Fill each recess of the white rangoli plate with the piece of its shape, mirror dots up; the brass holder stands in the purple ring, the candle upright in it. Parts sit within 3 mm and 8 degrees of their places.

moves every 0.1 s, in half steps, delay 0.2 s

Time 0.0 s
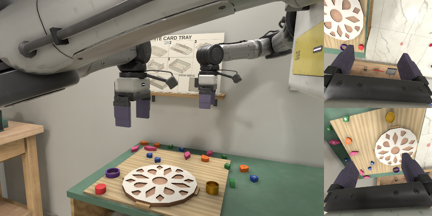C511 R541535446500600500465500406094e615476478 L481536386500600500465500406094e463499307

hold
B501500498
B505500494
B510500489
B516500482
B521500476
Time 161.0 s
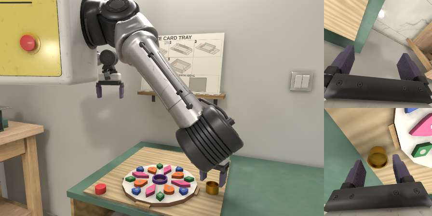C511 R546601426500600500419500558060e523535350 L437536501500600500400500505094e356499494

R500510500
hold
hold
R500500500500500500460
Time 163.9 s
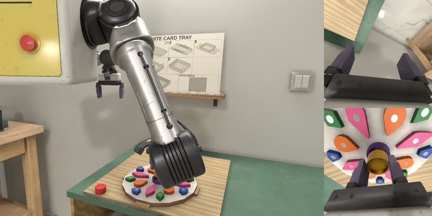C511 R498595438500600500419500558045e508548357 L437536501500600500400500505094e356499494

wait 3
R500500500
R500504500
R500508500
R500508500
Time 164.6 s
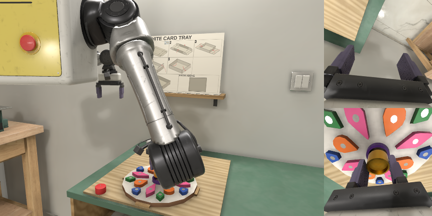C511 R498596438500600500419500558045e508549357 L437536501500600500400500505094e356499494

R500506500
R500506500
R500508500
R500508500
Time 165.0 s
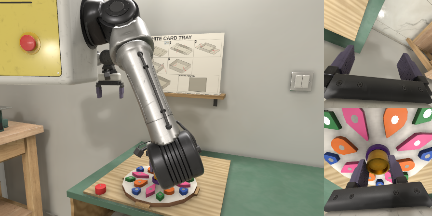C511 R498598438500600500419500558045e507549357 L437536501500600500400500505094e356499494

R500508500
R500508502
R500510502
R502510500
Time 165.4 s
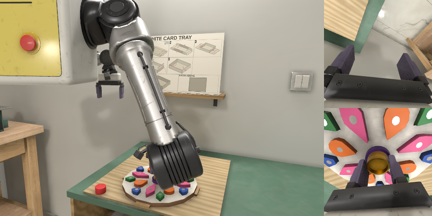C511 R498600437500600500419500558045e507549357 L437536501500600500400500505094e356499494

R502508500
R500504500
hold
hold
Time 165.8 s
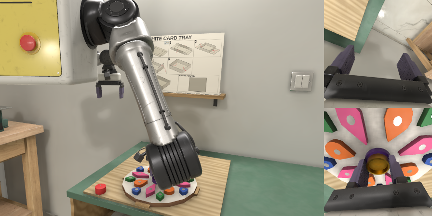C511 R498602438500600500419500558045e507549357 L437536501500600500400500505094e356499494

hold
R500500500500500500510
R500500500500500500505
hold
hold
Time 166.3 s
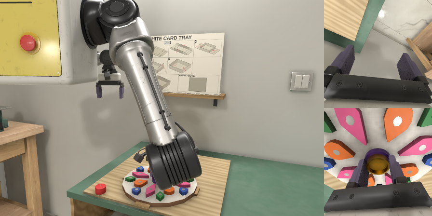C511 R498603438500600500419501558045e506549357 L437536501500600500400500505094e356499494

R500490500
R500472500
R490460495500498500500
R467462489500494500500
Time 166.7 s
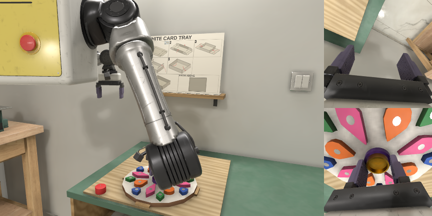C511 R498601438500600500419500558050e507549357 L437536501500600500400500505094e356499494

R440470481500490500500
R422476477500488500500
R413484474500488500500
R409492474500488502500
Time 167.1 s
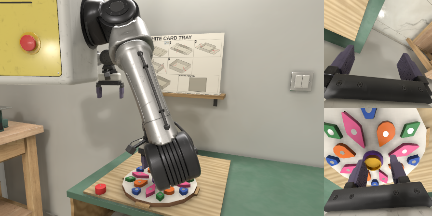C511 R489593435500600500416500554050e506549355 L437536501500600500400500505094e356499494

R409498474500488502500
R409504474500488500500
R409510474500486500500
R411516474500486500500
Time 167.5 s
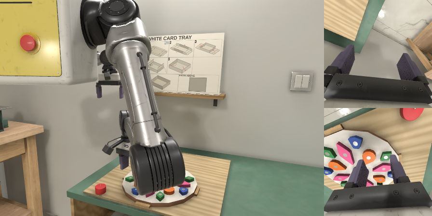C511 R470592430500600500411500546050e498550353 L437536501500600500400500505094e356499494

R422522477500488500500
R436528480500490502500
R453528486500492502500
R469524491500494500500
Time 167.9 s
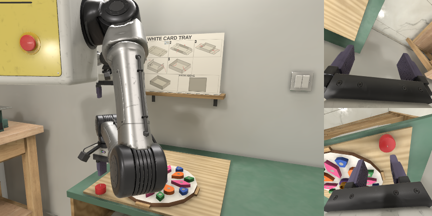C511 R452596425501600500407500538050e488552351 L437536501500600500400500505094e356499494

R482518496
hold
hold
hold
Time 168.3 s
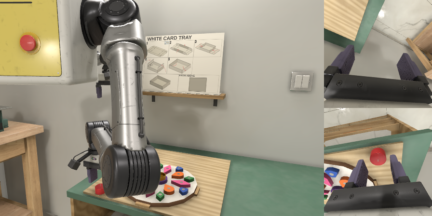C511 R446601423501600500406500534050e485552351 L437536501500600500400500505094e356499494

hold
R502512500
R502524502
R502526502
R500522500
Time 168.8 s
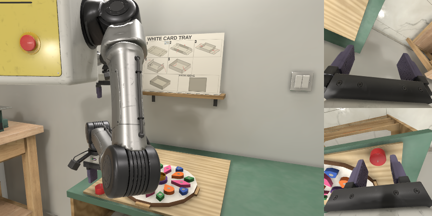C511 R446601423500600500406500534050e485552351 L437536501500600500400500505094e356499494

R500516500
R500510500
hold
hold
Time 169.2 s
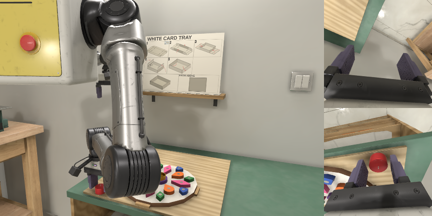C511 R446606423500600500406500534050e485553351 L437536501500600500400500505094e356499494

R500500500500500500460
R500500500500500500460
R500500500500500500460
hold
R500500500500500500460
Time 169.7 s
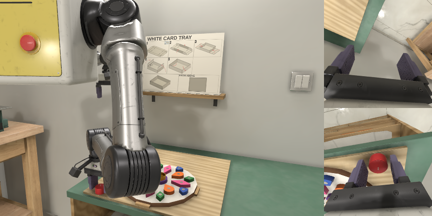C511 R446607423500600500406500534049e485553351 L437536501500600500400500505094e356499494

R500500500500500500463
R500496500
R500478500
R504458500
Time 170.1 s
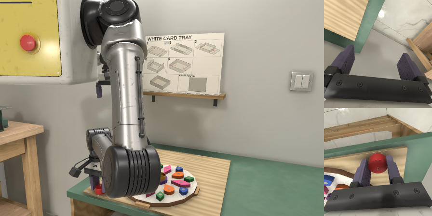C511 R446607423500600500406500534036e485553351 L437536501500600500400500505094e356499494

R518446504
R539444513
R564448520
R584454525e558496519
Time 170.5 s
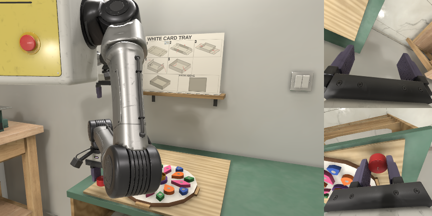C511 R449598424500600501406500534036e485552350 L437536501500600500400500505094e356499494

R597466528
R601478531
R601488531498500500500
R601498529
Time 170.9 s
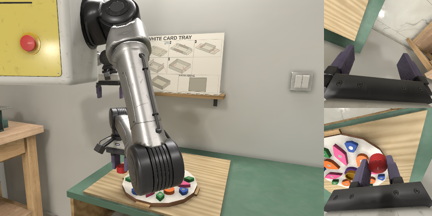C511 R467589429500600500406500534036e497551353 L437536501500600500400500505094e356499494

R595508528
R586516524
R570520522
R554524515
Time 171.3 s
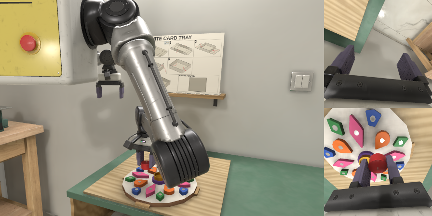C511 R486589434500600499406500534036e510548356 L437536501500600500400500505094e356499494

R531524509
R514520505
R504510502
hold
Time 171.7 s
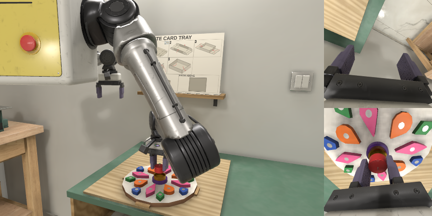C511 R498594438500600499406500534036e515546358 L437536501500600500400500505094e356499494

hold
R500502500
R500508500
R498510500
R498510500
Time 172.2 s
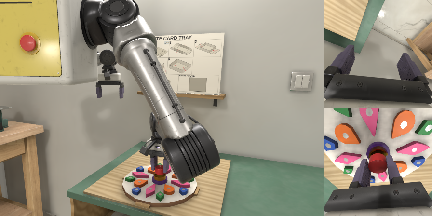C511 R498595438500600500406500534036e515546358 L437536501500600500400500505094e356499494

R500508500
R500508500
R500508500
R500508500
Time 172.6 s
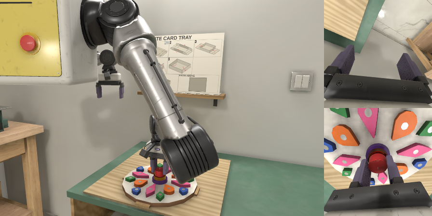C511 R498597438500600500406500534036e515546358 L437536501500600500400500505094e356499494

R500508500
R500508500
R500506500
hold
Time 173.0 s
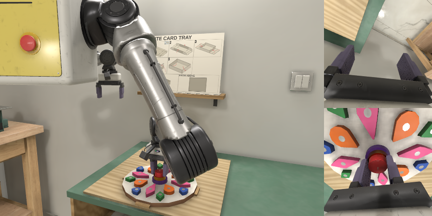C511 R498599438500600500406500534036e514546358 L437536501500600500400500505094e356499494

hold
R500502500500500500510
R500502500500500500506
hold
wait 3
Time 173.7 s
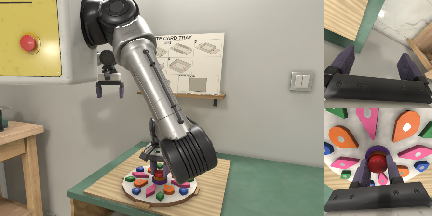C511 R498600438500600500406500534038e514546358 L437536501500600500400500505094e356499494

R500496500
R500478500
R500456500
R502440500
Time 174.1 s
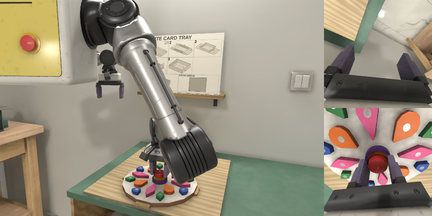C511 R498599438500600500406500534042e514546358 L437536501500600500400500505094e356499494

R502432500500500500540
R500430500500500500540
R500432500500500500540
R500444500500500500540
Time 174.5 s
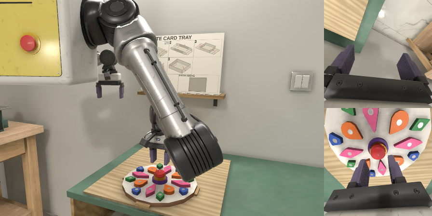C511 R498586438500600500406500534042e517545358 L437536501500600500400500505094e356499494

R500460500500500500540e523490514
R500478500500500500536e523490510
Re510494505
hold
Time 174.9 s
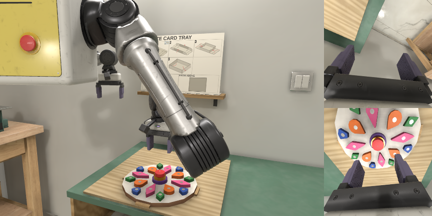C511 R498575438500600500406500534072e521543360 L437536501500600500400500505094e356499494

hold
hold
hold
hold
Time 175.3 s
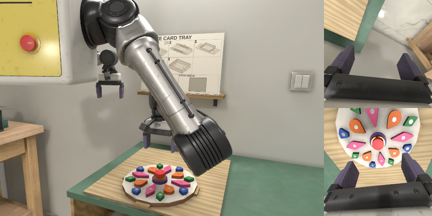C511 R498575438500600500406500534094e522543361 L437536501500600500400500505094e356499494

hold
hold
hold
hold
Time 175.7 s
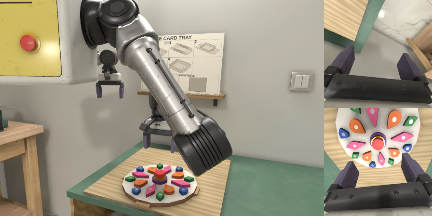C511 R498575438500600500406500534094e522543361 L437536501500600500400500505094e356499494

hold
hold
hold
hold
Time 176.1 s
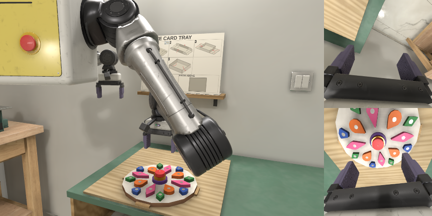C511 R498575438500600500406500534094e522543361 L437536501500600500400500505094e356499494

done
